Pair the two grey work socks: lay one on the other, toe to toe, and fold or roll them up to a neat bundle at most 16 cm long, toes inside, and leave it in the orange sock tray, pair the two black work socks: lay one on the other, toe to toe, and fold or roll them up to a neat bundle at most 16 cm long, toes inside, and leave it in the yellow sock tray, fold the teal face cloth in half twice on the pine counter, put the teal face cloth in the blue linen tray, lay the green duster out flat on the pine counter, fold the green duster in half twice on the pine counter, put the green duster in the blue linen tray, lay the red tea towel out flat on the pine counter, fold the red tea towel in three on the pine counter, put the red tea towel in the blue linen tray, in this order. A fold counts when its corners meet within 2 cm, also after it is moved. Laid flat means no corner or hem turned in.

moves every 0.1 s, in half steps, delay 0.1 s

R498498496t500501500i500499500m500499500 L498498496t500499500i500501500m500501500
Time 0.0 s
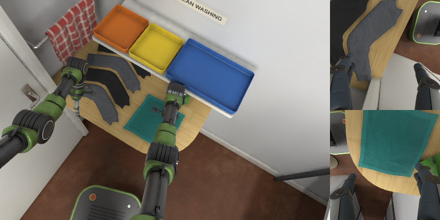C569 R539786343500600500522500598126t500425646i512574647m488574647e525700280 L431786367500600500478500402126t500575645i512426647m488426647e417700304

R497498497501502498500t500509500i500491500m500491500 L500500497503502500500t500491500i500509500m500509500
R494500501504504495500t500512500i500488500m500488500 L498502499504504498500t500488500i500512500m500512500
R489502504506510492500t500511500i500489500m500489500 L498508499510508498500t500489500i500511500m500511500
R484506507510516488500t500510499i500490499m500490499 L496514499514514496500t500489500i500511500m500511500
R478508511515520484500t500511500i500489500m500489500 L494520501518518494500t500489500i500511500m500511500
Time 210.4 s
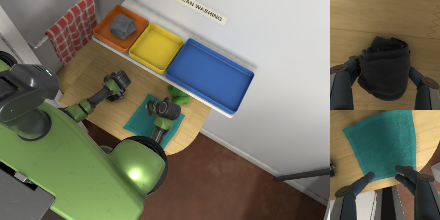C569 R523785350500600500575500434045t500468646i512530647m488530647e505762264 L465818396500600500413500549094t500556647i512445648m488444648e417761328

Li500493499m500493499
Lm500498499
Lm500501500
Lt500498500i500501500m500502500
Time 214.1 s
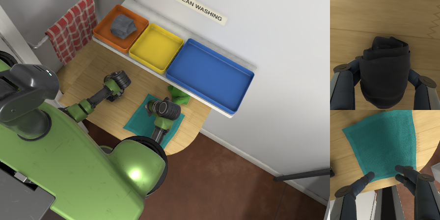C569 R523785350500600500575500434045t500468646i512530647m488530647e505762264 L465818396500600500413500549053t500535645i512466646m488466646e417761328

Li500498500
hold
Lt500497500i500503500m500503500
Lt500490499i500508499m500508499
Lt500483497i500513498m500513498
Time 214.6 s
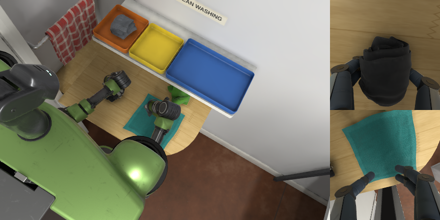C569 R523785350500600500575500434045t500468646i512530647m488530647e505762264 L465818396500600500413500549056t500537645i512464646m488464647e417761328

Lt500484497i500513498m500513498
Li500510499m500510499
Lt500496500
Lt500499501i500502500m500502500
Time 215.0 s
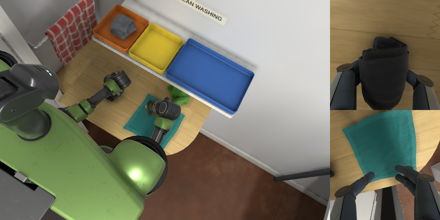C569 R523785350500600500575500434045t500468646i512530647m488530647e505762264 L465818396500600500413500549029t500523643i512477645m488476645e417761328

Lt500504502i500497501m500498501
Lt500507502i500493502m500494501
Lt500508502i500493502m500493501
Lt500507501i500495501
hold
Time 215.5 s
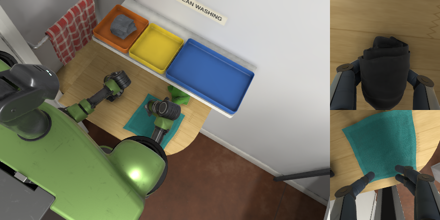C569 R523785350500600500575500434045t500468646i512530647m488530647e505762264 L465818396500600500413500549043t500530645i512471647m488471646e417761328

Lt500501500
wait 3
L498494499
L498486499
L498474499
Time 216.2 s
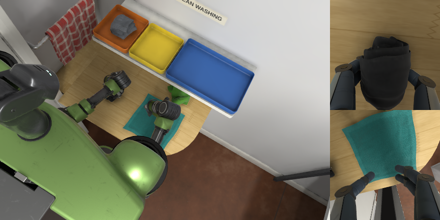C569 R523785350500600500575500434045t500468646i512530647m488530647e505762264 L465818396500600500413500549047t500533646i512469647m488469646e417761328

L498466499
L498456499501502498500
L500450497504502498500
L499444494507504495500
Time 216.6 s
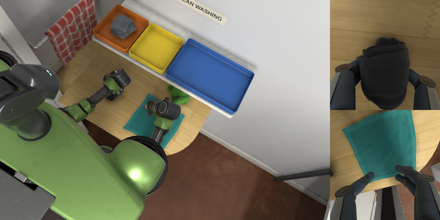C569 R523785350500600500575500434045t500468646i512530647m488530647e505762264 L465813396500600501413500549047t500533646i512469647m488469646e417761328

L501444493511506493500
L499444489513506490500
L500444487514508489500
L500448487514506489500
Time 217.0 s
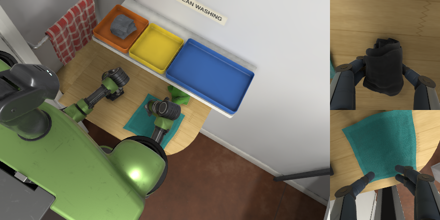C569 R523785350500600500575500434045t500468646i512530647m488530647e505762264 L465804396504600506414500552047t500533646i512469647m488469646e414761325

L500454487512506492500
L500462487509504492500
L500472490507504495500
L501482493
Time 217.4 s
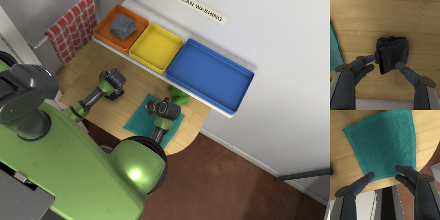C569 R523785350500600500575500434045t500468646i512530647m488530647e505762264 L465798394509599512416501554047t500533646i512469647m488469646e412762323

hold
hold
hold
hold
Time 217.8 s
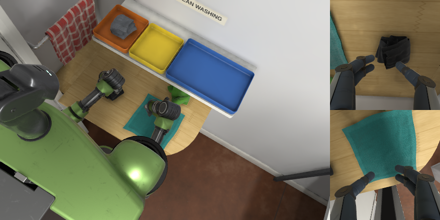C569 R523785350500600500575500434045t500468646i512530647m488530647e505762264 L466796393510599513417501555047t500533646i512469647m488469646e411762322

hold
hold
hold
hold
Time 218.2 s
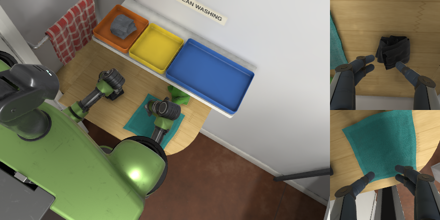C569 R523785350500600500575500434045t500468646i512530647m488530647e505762264 L466796393510599513417501555047t500533646i512469647m488469646e411762322

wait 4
L497498500t500502500i500497500m500497500
Lt500511500i500489500m500489500
L494500501500498500500t500519500i500481500m500481500
L493500502t500524500i500475500m500475500
L492502504t500525500i500474500m500473500
L491502505499496502500t500525499i500475499m500475499
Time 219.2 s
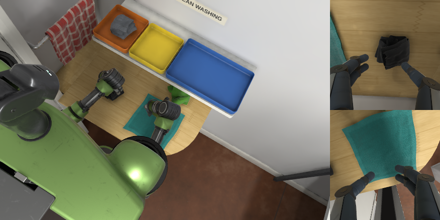C569 R523785350500600500575500434045t500468646i512530647m488530647e505762264 L465796394510599513416501555090t500554646i512447648m488447647e411762322

L491502505t500517499i500483499
L491500505499496502500m500492499
L491500505m500497500
L491500505500496503500
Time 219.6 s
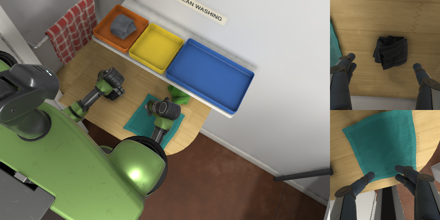C569 R523785350500600500575500434045t500468646i512530647m488530647e505762264 L464796395509599513415501553126t500575645i512426647m488427646e411762322

L491502505
L491502505499496502500
L491502505499496502500
L491500505499496502500
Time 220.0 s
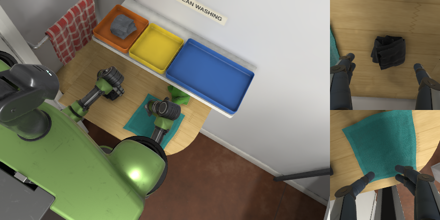C569 R523785350500600500575500434045t500468646i512530647m488530647e505762264 L462796396508599513414500552126t500575645i512426647m488426646e411762323

L491500505
L492500504
L495500503500498500500
L496500502
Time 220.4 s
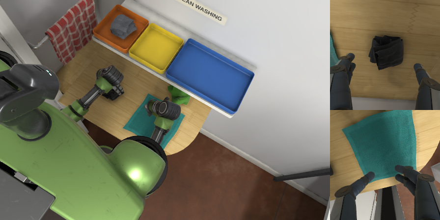C569 R523785350500600500575500434045t500468646i512530647m488530647e505762264 L461797397507599512414500550126t500575645i512426647m488426646e412762323

L496500502500498500500
hold
hold
hold
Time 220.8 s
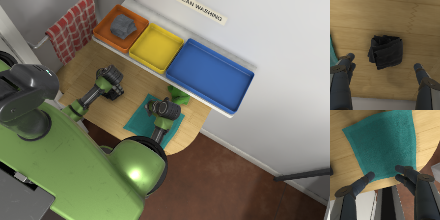C569 R523785350500600500575500434045t500468646i512530647m488530647e505762264 L461797397507599512413500549126t500575645i512426647m488426646e412762323

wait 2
L498504499499498502500
L499510502497498503500
L499520504495498503500
L498530506495498503500
L498540506492496504500
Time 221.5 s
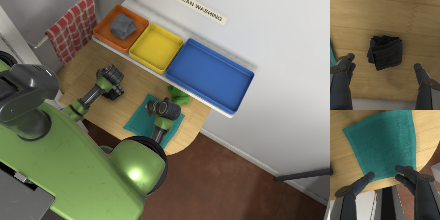C569 R523785350500600500575500434045t500468646i512530647m488530647e505762264 L460799398505599511413500549126t500575645i512426647m488426646e413762324

L498546506491496505500
L499548504491496505500
L500550503491496505500
L500550500492498504500
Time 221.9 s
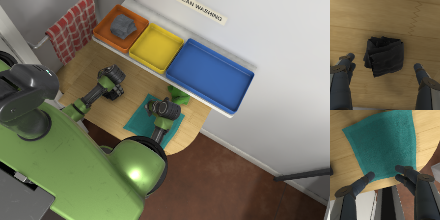C569 R523785350500600500575500434045t500468646i512530647m488530647e505762264 L460806399503600506412500547126t500575645i512426647m488426646e415761326

L500550500492498504500
L500546500
L498542499496500502500
L498534499496500502500
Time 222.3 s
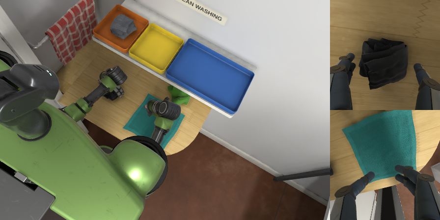C569 R523785350500600500575500434045t500468646i512530647m488530647e505762264 L460813399501600502411500546126t500575645i512426647m488426646e416761328

L498526499
L498516499
hold
hold
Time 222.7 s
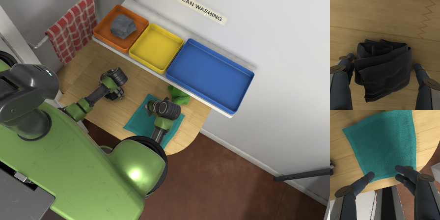C569 R523785350500600500575500434045t500468646i512530647m488530647e505762264 L460818399500600500411500546126t500575645i512426647m488426646e416761328

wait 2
Lt500497501i500502501m500502501
Lt500492503i500506502m500506502
Lt500496501i500502501m500502501
Lt500489503i500508502m500508502
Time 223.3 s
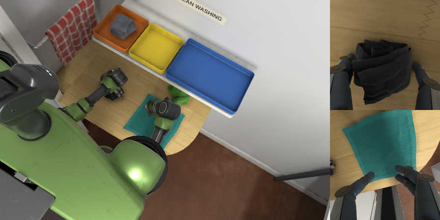C569 R523785350500600500575500434045t500468646i512530647m488530647e505762264 L460818399500600500411500546124t500570647i512429648m488429648e416761328

Lt500477504i500517504m500518504
Lt500502499i500499499m500499499
Lt500496500i500503500m500503500
Lt500488500i500509501m500509501
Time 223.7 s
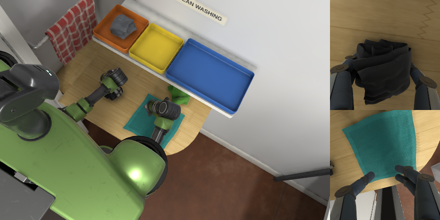C569 R523785350500600500575500434045t500468646i512530647m488530647e505762264 L460818399500600500411500546108t500561649i512436649m488436649e416761328

Lt500472501i500521503m500521503
Lt500475500i500519502m500519502
Lt500487499i500512500m500512500
Lt500499498i500506498m500506498
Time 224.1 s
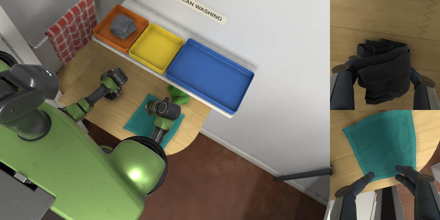C569 R523785349500600500575500434045t500468646i512530647m488530647e505762264 L460817399500600500411500546071t500538649i512450651m488450651e416761328

Lt500492495i500516495m500515495
Lt500494496i500511497m500511497
Lt500502498i500503498m500503498
Lt500520501i500485500m500485500
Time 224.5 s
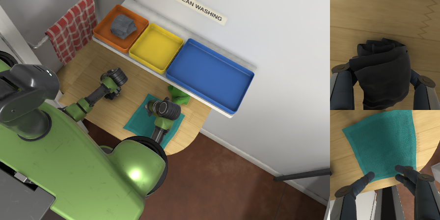C569 R523786350500600500575500434045t500468646i512530647m488530647e505762264 L460818399500600500411500546053t500532645i512462647m488462647e416761328

Lt500529501i500477500m500477500
Lt500524500i500478499m500478499
Li500485498m500485498
Li500495499m500495499
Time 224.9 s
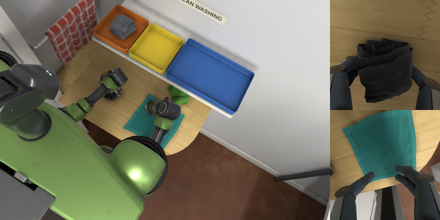C569 R523785350500600500575500434045t500468646i512530647m488530647e505762264 L460818399500600500411500546098t500558646i512442648m488442648e416761328

Lm500499500
Lt500498499i500504500m500504500
Lt500494501i500506501m500506501
Lt500498500i500503500m500503500
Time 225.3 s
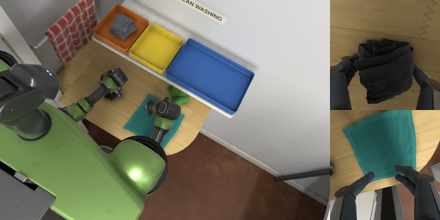C569 R523785350500600500575500434045t500468646i512530647m488530647e505762264 L460818399500600500411500546107t500562646i512438646m488438647e416761328

hold
Lt500499500i500502500m500502500
Lt500495501i500504501m500504501
Lt500498500i500502500m500502500
Lt500495500i500505500m500505500
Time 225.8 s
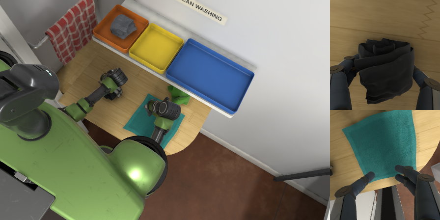C569 R523785350500600500575500434045t500468646i512530647m488530647e505762264 L460818399500600500411500546096t500557646i512443647m488443647e416761328

Lt500500499i500502499m500501499
Lt500494500i500505500m500505500
Lt500481499i500514500m500514500
Lt500470497i500523499m500523499
Lt500474496i500521498m500522498
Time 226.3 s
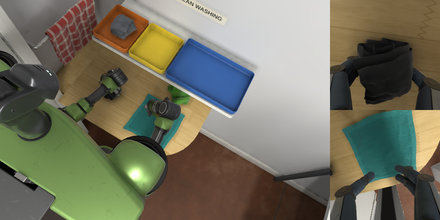C569 R523785350500600500575500434045t500468646i512530647m488530647e505762264 L460818399500600500411500546063t500538645i512458647m488458647e416761328

Lt500482496i500518497m500518497
Lt500491498i500512498m500512498
Lt500502501i500502500m500502500
Lt500516503i500488502m500488502
